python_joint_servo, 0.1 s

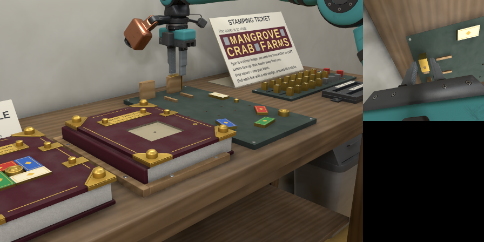R joints 7 30 65 0 85 -96, 946 -111 65, 0 0 -100, -100 3 0, 34. Base. Camera 78 704 315, 68 -65 -32, -69 -72 -1
arm.servo_j([0.125, 0.526, 1.136, 0.000, 1.476, -1.670])
arm.gripper.move(0.034)
base.move(0.000, 0.000, 0.000)

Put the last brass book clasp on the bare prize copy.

arm.servo_j([0.125, 0.525, 1.144, 0.000, 1.468, -1.670])
